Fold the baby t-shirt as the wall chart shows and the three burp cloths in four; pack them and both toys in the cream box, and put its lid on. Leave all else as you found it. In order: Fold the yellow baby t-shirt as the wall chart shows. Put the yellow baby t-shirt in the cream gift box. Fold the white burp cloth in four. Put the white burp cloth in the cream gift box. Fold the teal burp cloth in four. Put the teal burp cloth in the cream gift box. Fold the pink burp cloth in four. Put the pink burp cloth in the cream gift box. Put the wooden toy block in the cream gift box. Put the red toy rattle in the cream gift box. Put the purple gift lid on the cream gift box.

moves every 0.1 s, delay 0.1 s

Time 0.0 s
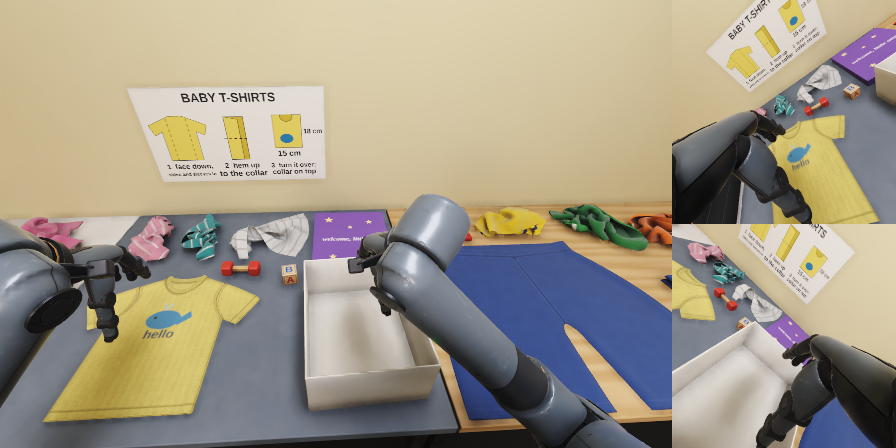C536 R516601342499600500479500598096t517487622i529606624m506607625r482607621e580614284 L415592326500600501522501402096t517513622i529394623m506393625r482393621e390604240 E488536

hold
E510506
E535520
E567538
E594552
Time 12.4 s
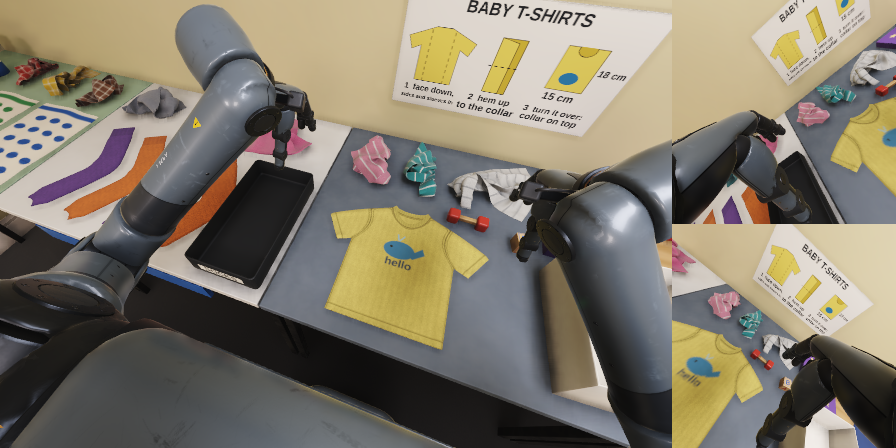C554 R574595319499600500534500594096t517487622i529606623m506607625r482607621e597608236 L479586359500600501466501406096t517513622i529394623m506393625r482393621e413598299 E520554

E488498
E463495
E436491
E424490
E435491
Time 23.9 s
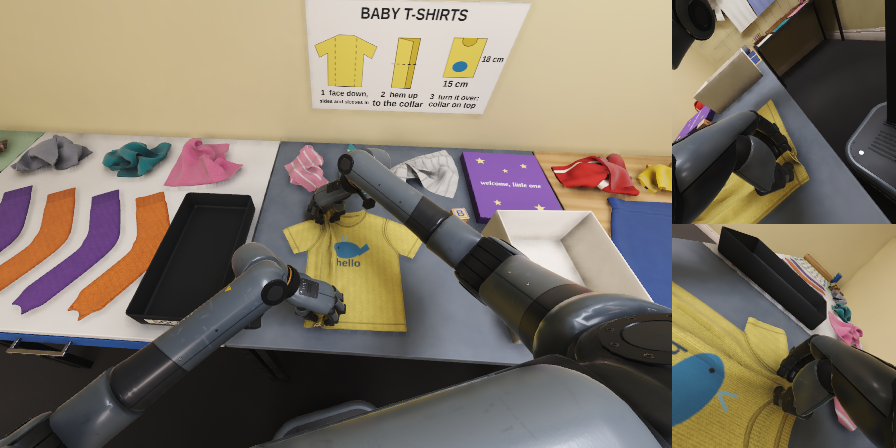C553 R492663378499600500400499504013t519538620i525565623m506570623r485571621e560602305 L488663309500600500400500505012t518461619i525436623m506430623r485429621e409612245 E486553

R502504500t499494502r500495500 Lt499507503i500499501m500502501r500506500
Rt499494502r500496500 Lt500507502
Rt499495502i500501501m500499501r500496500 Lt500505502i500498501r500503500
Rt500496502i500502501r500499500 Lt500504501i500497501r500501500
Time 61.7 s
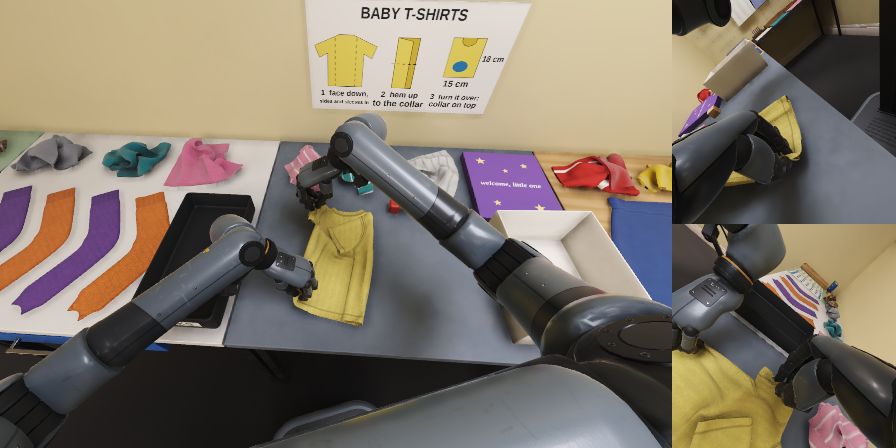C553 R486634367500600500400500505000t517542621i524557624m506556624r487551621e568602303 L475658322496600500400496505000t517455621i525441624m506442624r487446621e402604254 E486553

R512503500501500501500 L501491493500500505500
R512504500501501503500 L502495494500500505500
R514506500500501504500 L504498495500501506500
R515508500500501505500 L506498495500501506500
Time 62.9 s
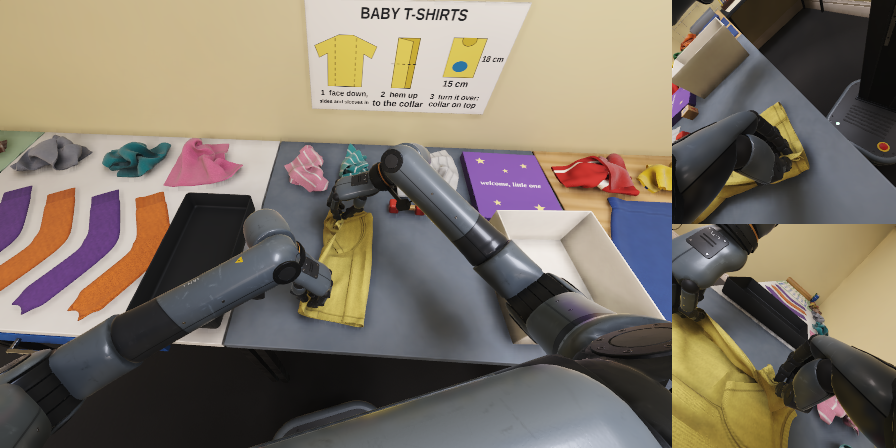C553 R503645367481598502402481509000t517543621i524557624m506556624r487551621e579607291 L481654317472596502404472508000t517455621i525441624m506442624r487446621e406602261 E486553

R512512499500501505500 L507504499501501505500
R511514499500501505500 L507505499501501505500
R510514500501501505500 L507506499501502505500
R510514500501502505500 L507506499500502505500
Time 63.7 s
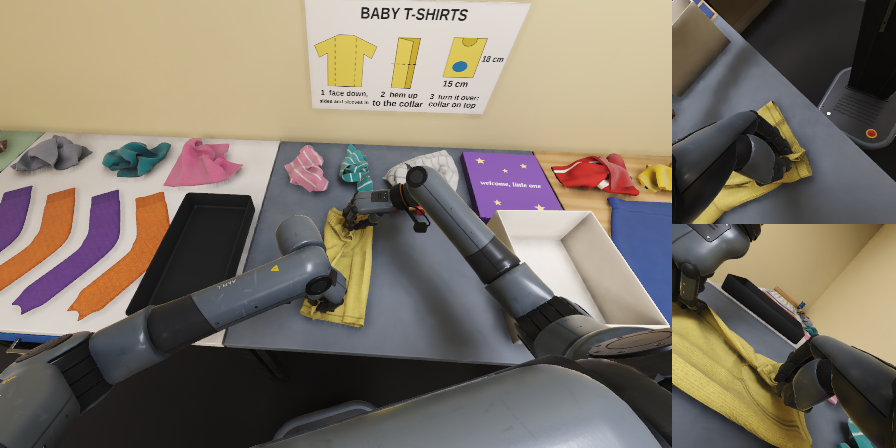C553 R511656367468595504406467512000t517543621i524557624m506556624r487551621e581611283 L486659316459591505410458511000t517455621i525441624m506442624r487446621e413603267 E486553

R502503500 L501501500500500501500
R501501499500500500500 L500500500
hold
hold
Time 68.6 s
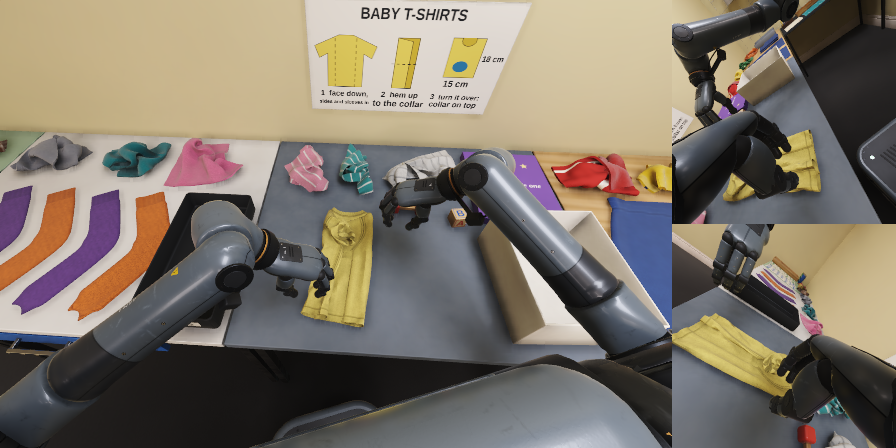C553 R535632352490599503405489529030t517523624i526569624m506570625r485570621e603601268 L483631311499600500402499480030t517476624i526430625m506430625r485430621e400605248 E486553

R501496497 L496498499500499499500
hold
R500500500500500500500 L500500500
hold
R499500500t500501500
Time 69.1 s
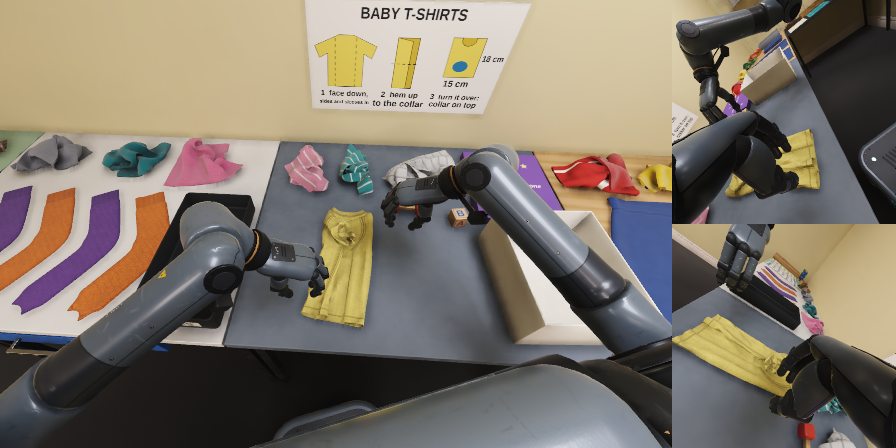C553 R536631351492600502405491530030t517523624i526569624m506570625r485570621e604600268 L481631311500600500402500479030t517476624i526430625m506430625r485430621e398604246 E486553

R496501501
R491501503500499499500t500502500i500499500m500498500r500498500
R485503505500497498500t500505499
R481505506500496498500t500502500m500498500r500497500
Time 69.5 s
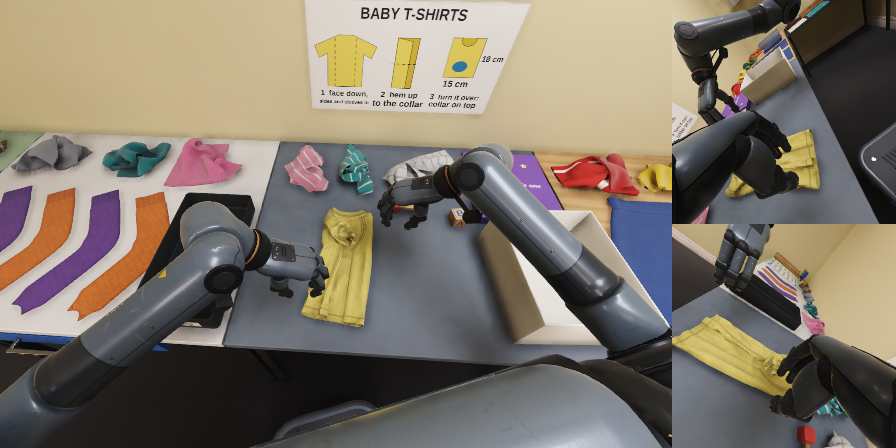C553 R533631352493600502404492528027t517525624i526569624m506569625r485569621e603601269 L481631311500600500402500479030t517476624i526430625m506430625r485430621e398604246 E486553

R478507508499496498500t500504500i500499500
R475508508499496497500t501511498i500494499m500496499r500497500
R474509508500496497500t500502500i500497500m500497500
R475510508500495497500t500503500m500498500r500497500
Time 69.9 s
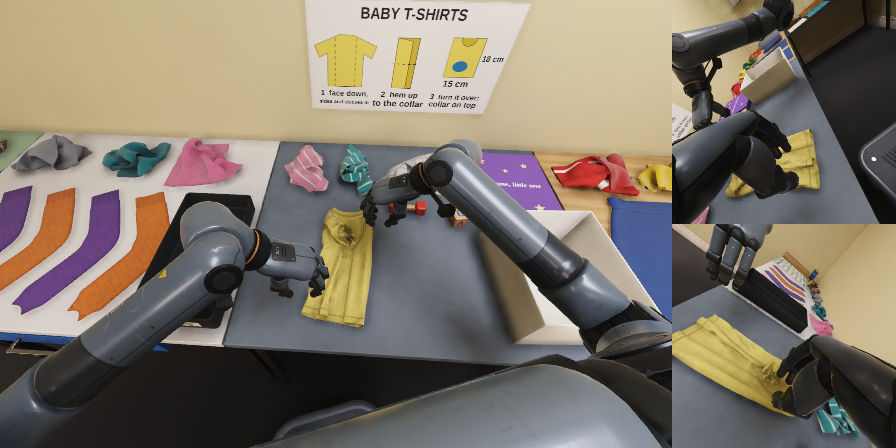C553 R523635355497600501403497523016t517533623i525565624m506565624r486566621e598601278 L481631311500600500402500479030t517476624i526430625m506430625r485430621e398604246 E486553

R476511508500495497500t501511497i500494499m500496499
R477512508500495497500t500500501i500497500m500496500r500497500
R477513508500496497500i500498500
R477513507500496498500t500501500i500499500m500499500r500496500
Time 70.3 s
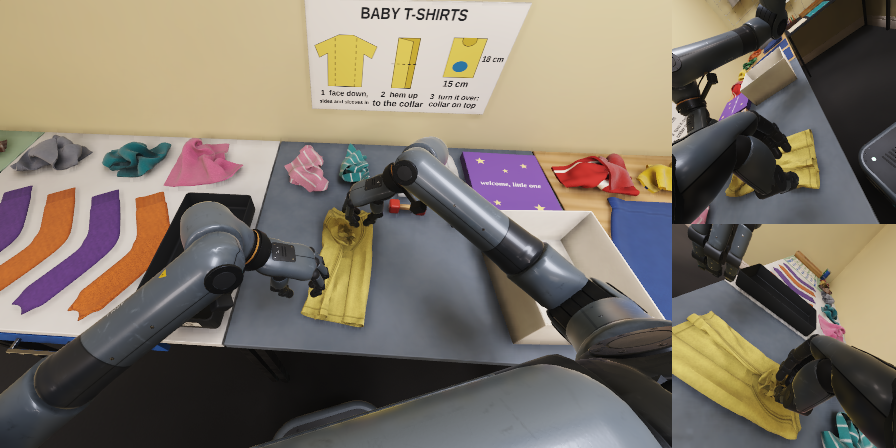C553 R513640358501600500401501515009t517536623i525562624m506561624r486563621e591602287 L481631311500600500402500479030t517476624i526430625m506430625r485430621e398604246 E486553

R478513507500495498500t501515495i499492498m500496499
R479514507500495497500t500501500i500498501m500498500
R478515507500496498500t499494501i500501501m500501500
R477516507500498499500t500499501i500501500m500499500r500499500
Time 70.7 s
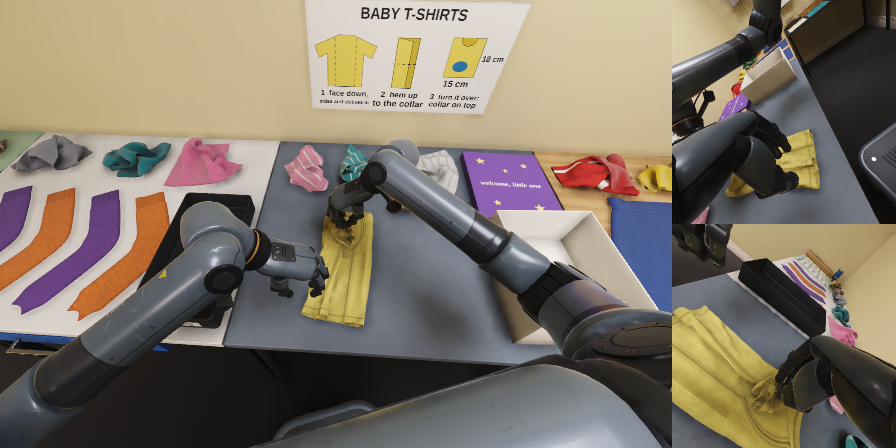C553 R503646361505600500400505508001t517541622i525558624m506559624r486559621e583603294 L481631311500600500402500479030t517476624i526430625m506430625r485430621e398604246 E486553

R479518507500498499500t500498501i500499500m500499500
R484520505500498499500t501505499i500496499
R491520503t502515494i499490497m500496498
R497519501t500497501i500500501m500499501
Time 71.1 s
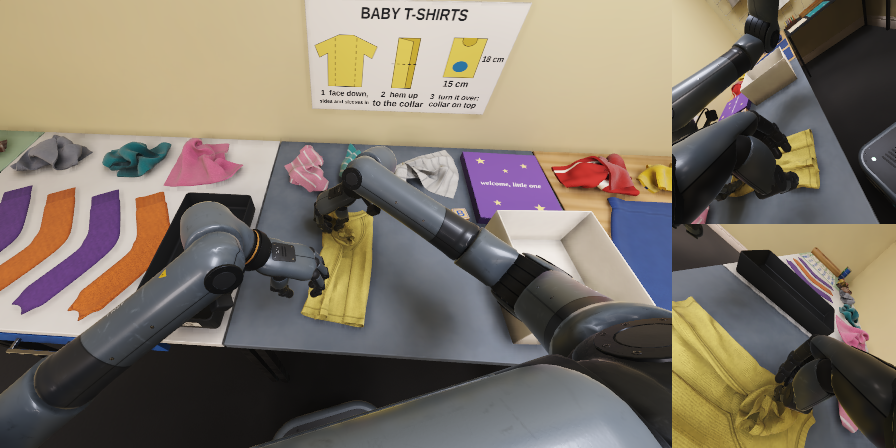C553 R495654364507600499400507505000t517540622i524556623m506558624r486559621e574604298 L481631311500600500402500479030t517476624i526430625m506430625r485430621e398604246 E486553

R500515500t500500501i500501500m500500501r500495500
R501511499t501506499i500497499m500499500
R500506500t501508498m500498499r500495500
Rt500503499i500498500
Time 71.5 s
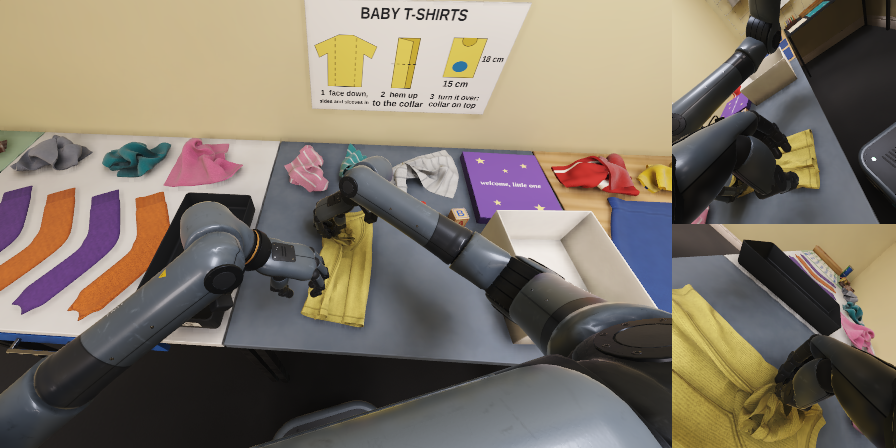C553 R495660364507600500400507505000t518544622i524555623m506556624r487554621e572605298 L481631311500600500402500479030t517476624i526430625m506430625r485430621e398604246 E486553

R500500500t500499500i500499500r500498500
Rt500498501
Rt500498501m500501501
Rt500498501i500501500
hold
Rt500498500r500499500
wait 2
R500501500
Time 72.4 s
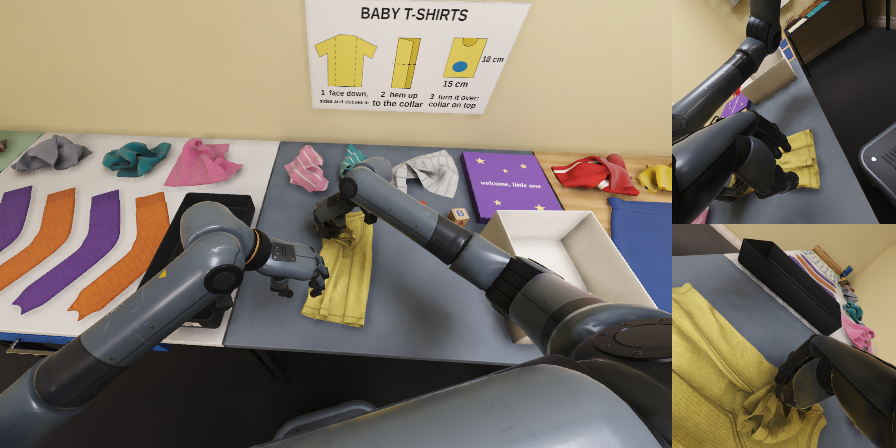C553 R495660364507600500400507505000t517540623i524556624m506556624r487551621e572605297 L481631311500600500402500479030t517476624i526430625m506430625r485430621e398604246 E486553

R500502500
hold
R500501499t500499501
R501500499t500498501r500501500
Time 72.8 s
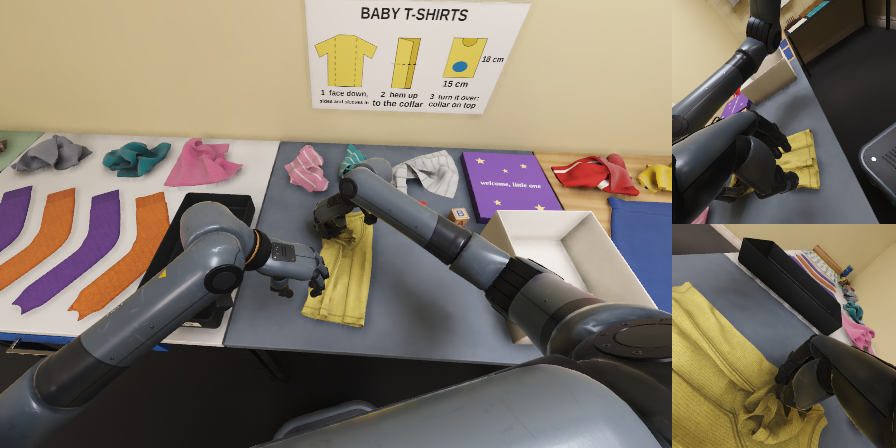C553 R495661364507600500400507505000t517540623i524556624m506556624r487551621e572605297 L481631311500600500402500479030t517476624i526430625m506430625r485430621e398604246 E486553

R502499500t500497501i500502501m500502501r500504500
R503498500t500493501i500505501m500506501r499511500
R503498500t500492500i501506500m500506500r499510500
R503499500i500504500m500505500
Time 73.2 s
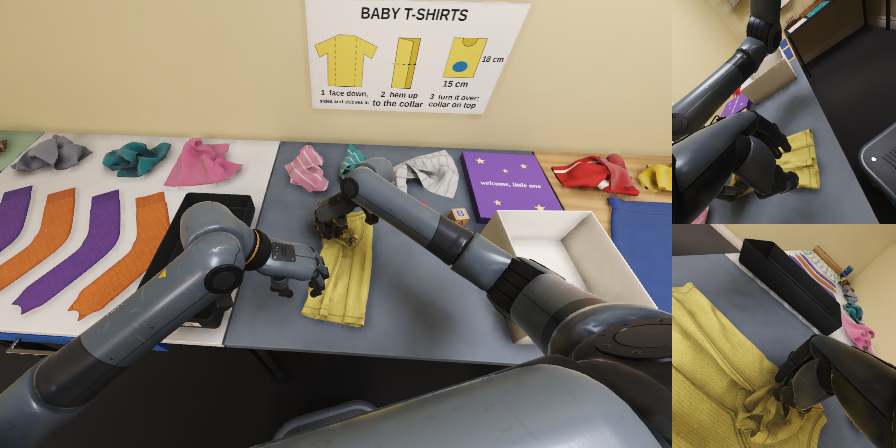C553 R496660364507600500400507505007t517536624i525559625m506559625r486558621e573605297 L481631311500600500402500479030t517476624i526430625m506430625r485430621e398604246 E486553

R503500500t500493500i500504500m500505500r500505500
R503500500i500503500m500504500r500504500
R503500500t500495500i500505500m500505500r500505500
Rt500496500m500504500r500504500
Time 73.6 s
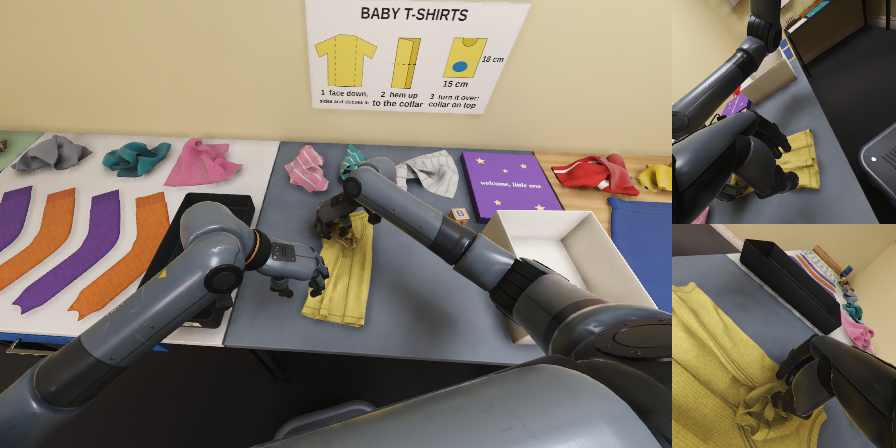C553 R497660364507600500400507505020t517528624i525564624m506565624r486565621e573605297 L481631311500600500402500479030t517476624i526430625m506430625r485430621e398604246 E486553

R502499500t500496500i500504500m500504500r500504500
R503499500t500496500i500504500m500504500r500504500
R503500499t500496500i500504500m500504500r500504500
R503500499t500496500i500504500m500504500r500504500
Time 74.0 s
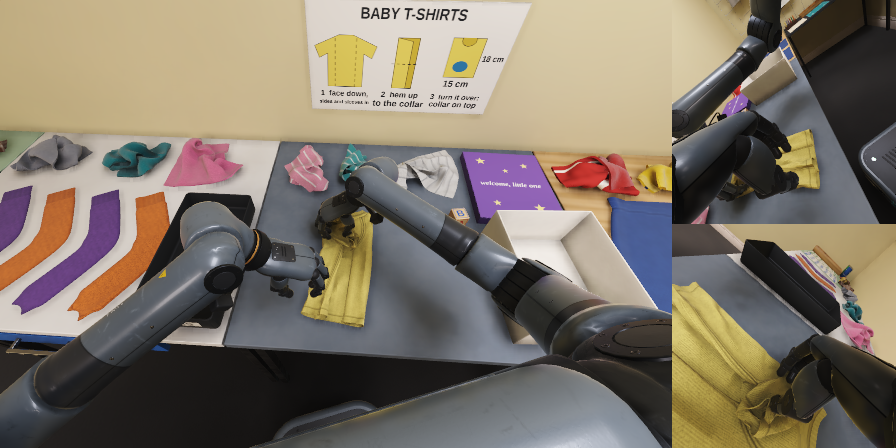C553 R498660364507600500400507505030t517524624i526570624m506570624r485570621e574605297 L481631311500600500402500479030t517476624i526430625m506430625r485430621e398604246 E486553

R503500500t500496500i500504500m500504500r500504500
R503500500t500496500i500504500m500504500r500504500
R503500500t500496500i500504500m500504500r500504500
R503500500t500496500i500504500m500504500r500504500
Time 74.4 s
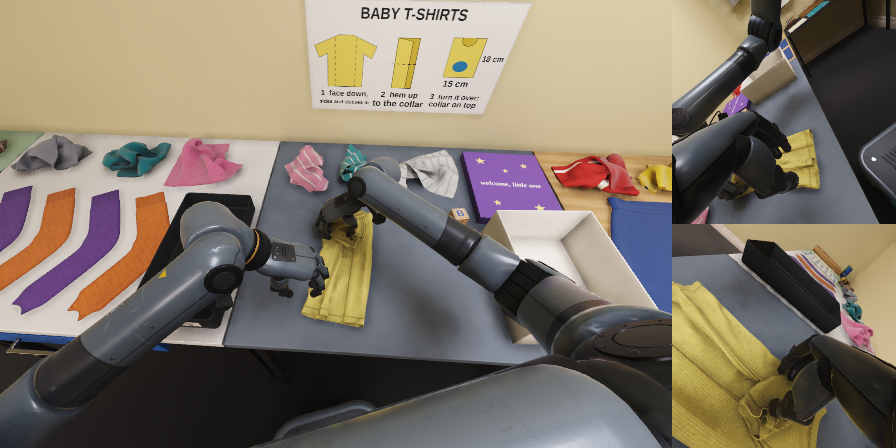C553 R500660364507600500400507505039t517519624i526575624m506575624r485575621e575605296 L481631311500600500402500479030t517476624i526430625m506430625r485430621e398604246 E486553

R503500499t500496500i500504500m500504500r500504500
R503500499t500496500i500504500m500504500r500504500
R502500500t500495500i500504500m500504500r500504500
R502499500i500504500m500504500r500504500
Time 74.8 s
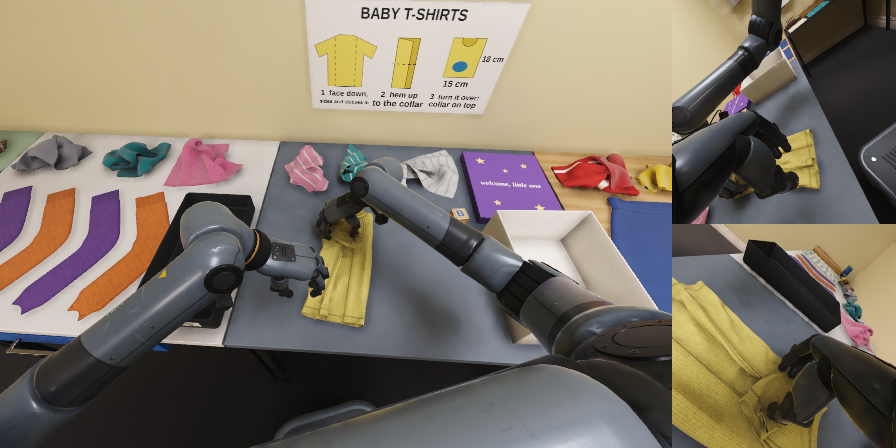C553 R501660364507600500400507505049t517514624i527580625m506580624r484580621e576605296 L481631311500600500402500479030t517476624i526430625m506430625r485430621e398604246 E486553

R503499500t500495500i500504500m500506500r500504500
R503500500t500496500i500504500r500504500
R503500500t500496500i500504500m500504500r500504500
R503500500t500496500i500504500m500504500r500504500
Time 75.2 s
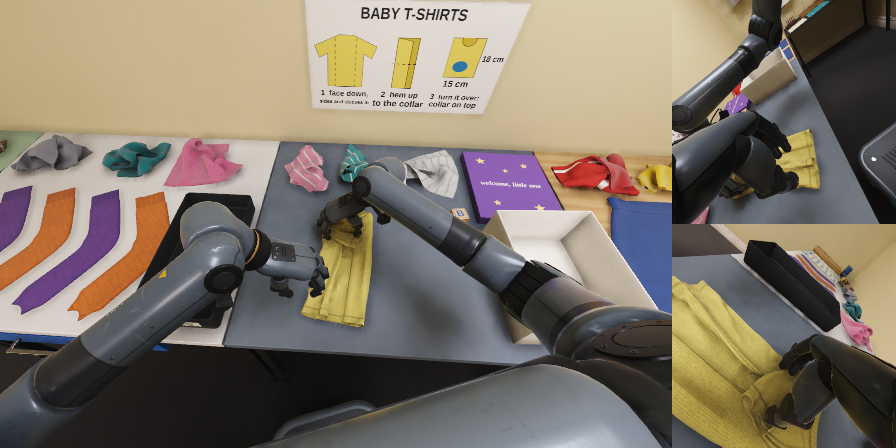C553 R502660364507600500400507505059t517509624i527584625m506585624r484585621e577605295 L481631311500600500402500479030t517476624i526430625m506430625r485430621e398604246 E486553

R503499500t500496500i500504500m500505500r500504500
Rt500496500i500504500m500506500r500504500
R502500500t500495500i500504500m500506500r500504500
R503500499t500495500i500504500r500504500
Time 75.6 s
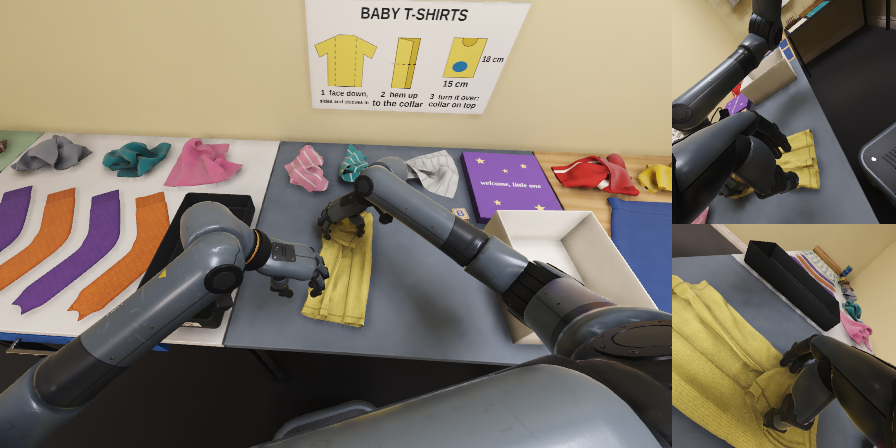C553 R503660364507600500400507505069t517505624i527589625m506591624r484589621e577605295 L481631311500600500402500479030t517476624i526430625m506430625r485430621e398604246 E486553

R503500499t500495500i500504500m500504500r500504500
R502500500t500497500
R501500500m500501500
hold
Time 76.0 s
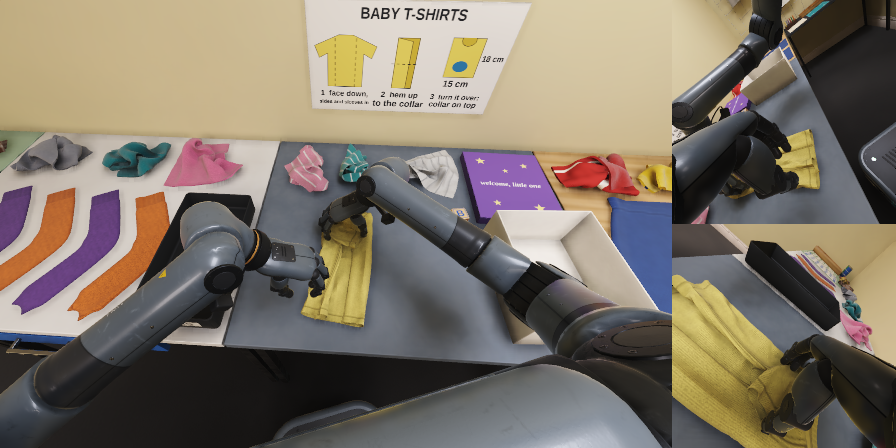C553 R504660364507600500400507505079t516499624i528594625m506595624r483594621e578605295 L481631311500600500402500479030t517476624i526430625m506430625r485430621e398604246 E486553

hold
R500495500m500499500
R500489500
R500483500
R500479499t500502500i500498500m500498500r500499500
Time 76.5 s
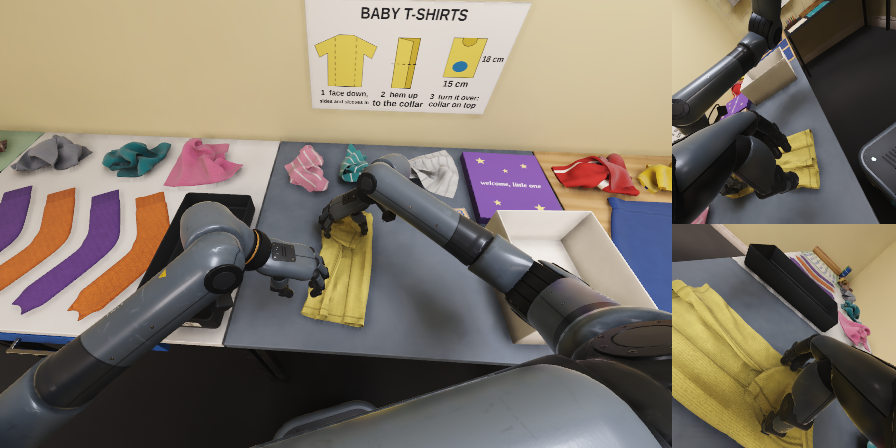C553 R504657363507600500400507505078t516499624i528594625m506594624r483594621e579604295 L481631311500600500402500479030t517476624i526430625m506430625r485430621e398604246 E486553

R500477500500503500500t500505500i500497500r501494500
R502479499500506500500t500502500m500498500r500499500
R505481497500510501500t500504500i500497500m500498500r500496500
R508482496501513501500t501513500i499492500m500495500r500496500
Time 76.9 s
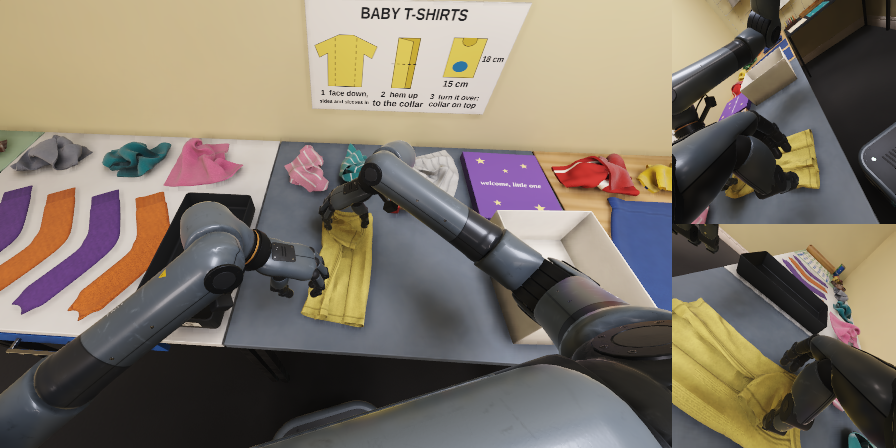C553 R505646363506600499401506514072t517503624i528591625m506592624r484591621e582603294 L481631311500600500402500479030t517476624i526430625m506430625r485430621e398604246 E486553

R512483494501514501500t500504500i500496500
R516485492500513502500t500505500i500496500r500496500
R520486490500513502500t501515499i499490500m500493500
R524487488501514501500t500503500i500495500m500495500r500496500
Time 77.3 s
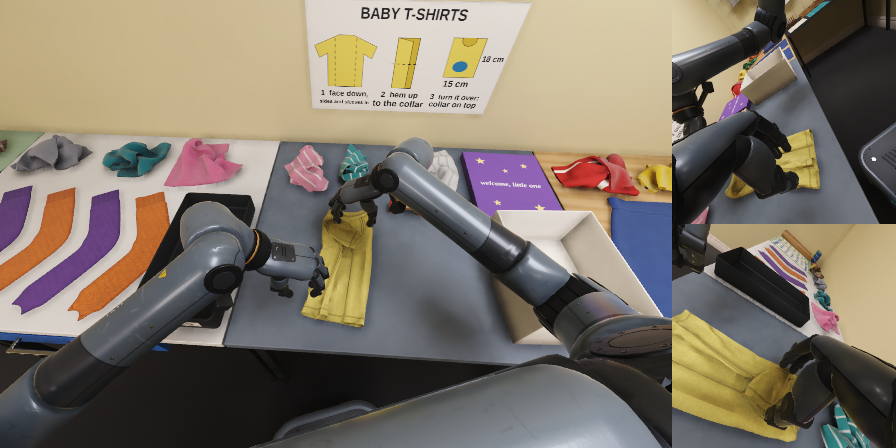C553 R511640360504600499405504531059t517511624i527585625m506587624r484586621e587603289 L481631311500600500402500479030t517476624i526430625m506430625r485430621e398604246 E486553

R527489486501514501500m500495500r500496500
R530490484500514501500t500503500i500497500m500498500r501494500
R533491483500513501500t501514498i499492499m500497500
R535493483500513501500t500502500i500496500m500496500r500496500
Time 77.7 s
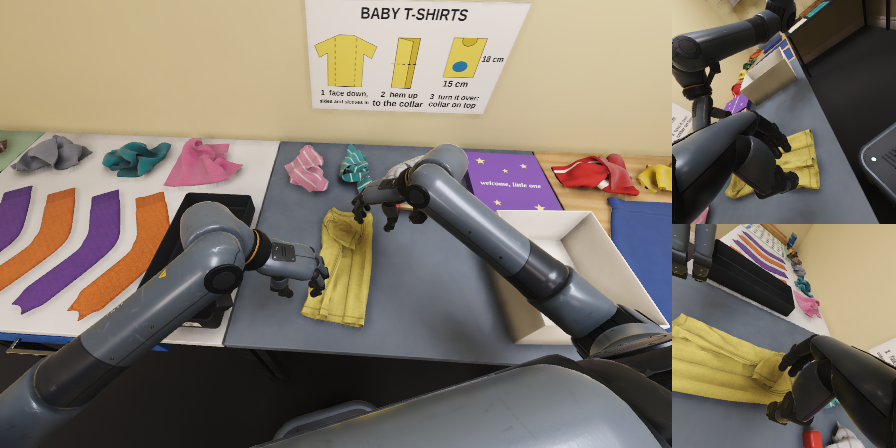C553 R523635354502600500414502551046t517518624i526578625m506582624r484580621e596603277 L481631311500600500402500479030t517476624i526430625m506430625r485430621e398604246 E486553

R534495483500512501500m500495500r500497500
R531497484500510501500t499499500i500499500m500499500r500497500
R524499487500508500500t500507499i500496500e507499473
R517500491500506500500t500499500i500499500m500500501
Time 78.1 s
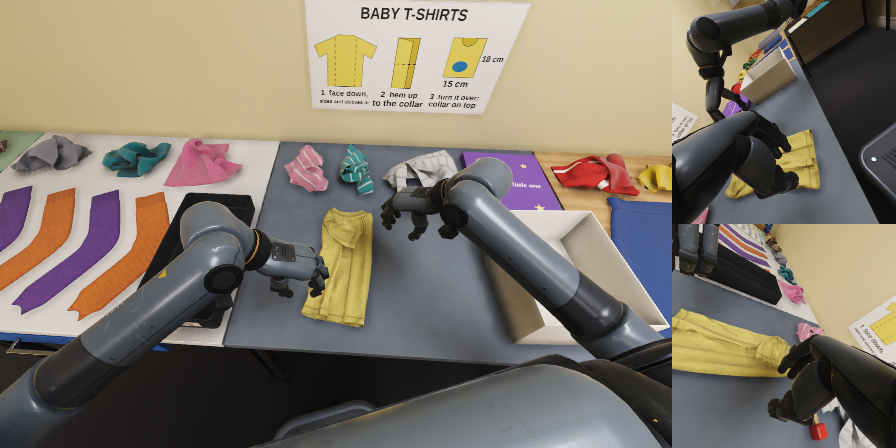C553 R537633347500600500424500565039t517520623i526574624m506578624r485576621e604602262 L481631311500600500402500479030t517476624i526430625m506430625r485430621e398604246 E486553

R509500496i500502500m500497500
hold
hold
hold
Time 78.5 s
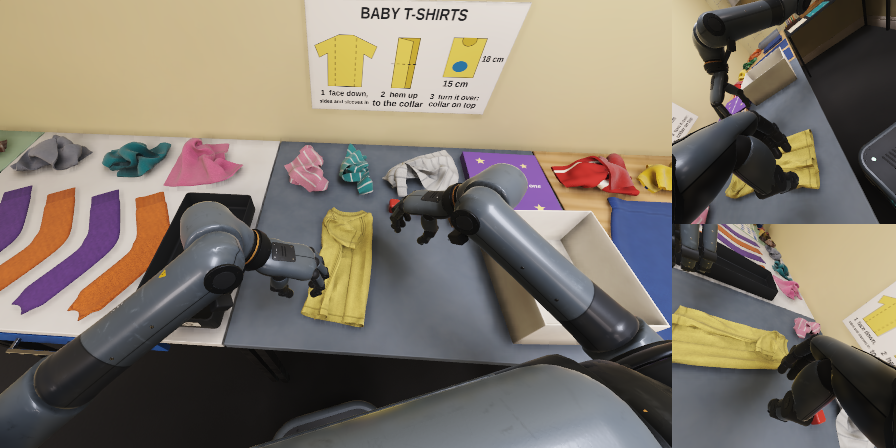C553 R540633346500600500426500567040t517519623i526575624m506576624r485575621e605602256 L481631311500600500402500479030t517476624i526430625m506430625r485430621e398604246 E486553

R497500496500502500500 L496498500500498500500
R493500492500505500500 L491497501500496500500t500501500r500499500
R488501487500508500500 L486495501500494500500
R484501483500510500500 L482494502500493500500i500499500m500499500r500499500
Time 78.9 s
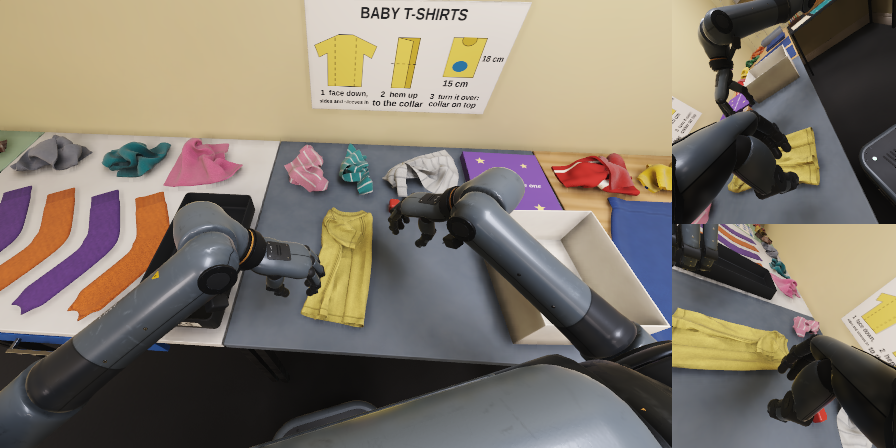C553 R538633344500600500430500571040t517519623i526575624m506575624r485575621e604602255 L478630311500600500403500475030t517477624i526430625m506430625r485429621e397604244 E486553

R481502480500513499500 L478492503500491500500
R478503479500514499500 L476491503500490500500t500501500i500499500m500499500r500499500
R477504479500515500500 L476492503500489500500i500499500m500499500
R477505479500515500500 L476492503500489500500t500501500i500499500m500499500r500499500
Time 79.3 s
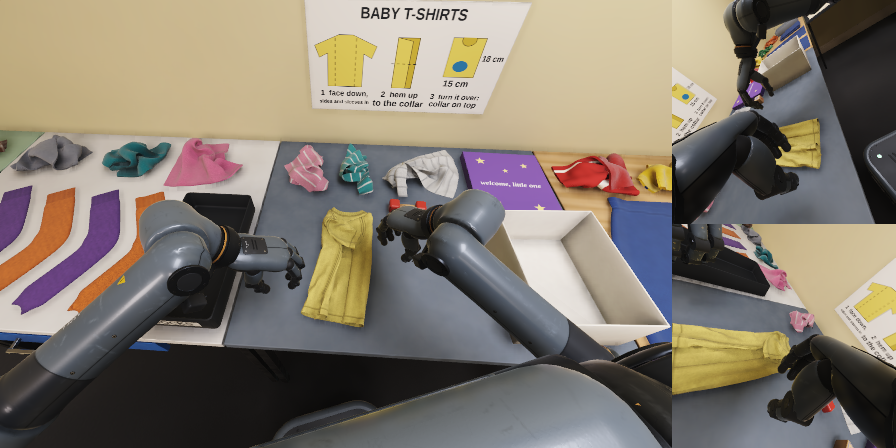C553 R530634335501600500445501583040t517519623i526575624m506575624r485575621e600607249 L469626312500600500407500462032t516478624i526429625m506429625r485428621e393602239 E486553

R477505480500515500500 L477492503500489500500e495498485
R477506481500515500500 L478492503500489500500t500502500i500499500m500499500r500499500
R478506481501515500500 L478493504500489501500
R478507482501515500500 L478493504500489501500
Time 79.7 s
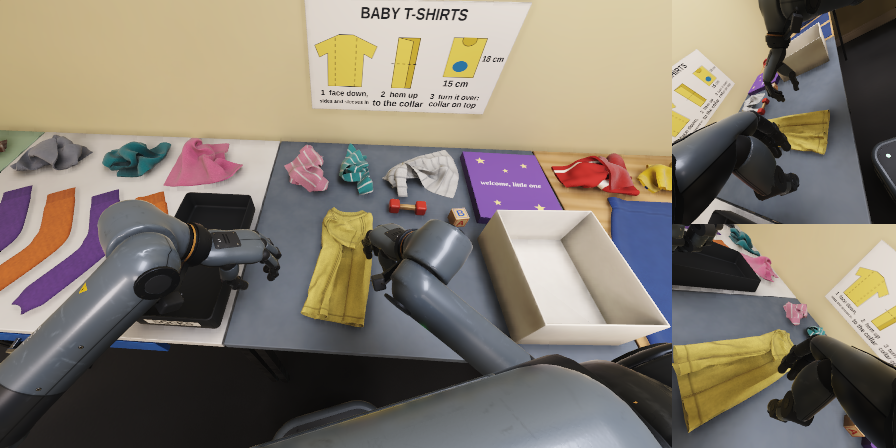C553 R520636327500600500465500594040t517519623i526575624m506575624r485575621e591613244 L459623314501600500415501447035t516479624i526428625m506428625r485427621e390601232 E486553

R478508483500515500500 L479493503500488500500
R477510484500514500500 L480493503500487500500
R477514485500514500500 L481494504500486500500
R477517485500514500500 L481494504500485500500
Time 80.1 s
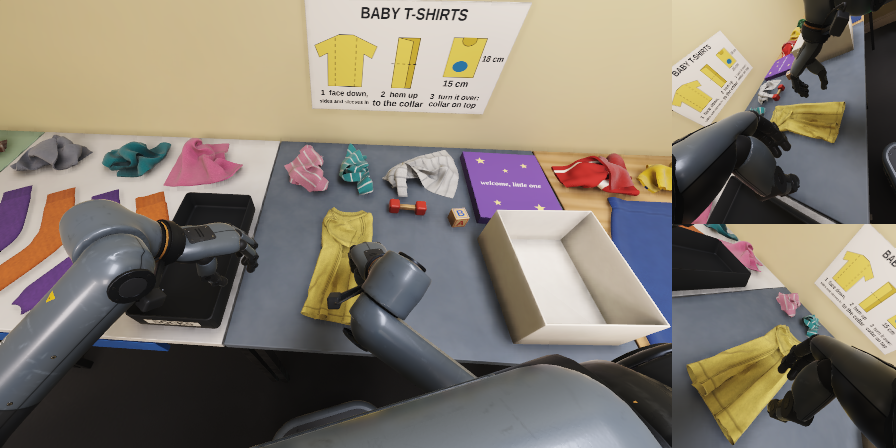C553 R510640319500600500487500599040t517519623i526575624m506575624r485575621e581618239 L450620315500600500426501432036t516480624i526428625m506427625r485427621e388599227 E486553

R477520485500513500500 L482494504500485500500
R478522486500513500500 L483494504499485501500
R480522488500512500500 L485495504499486501500
R482519490500511500500 L487496504500488500500
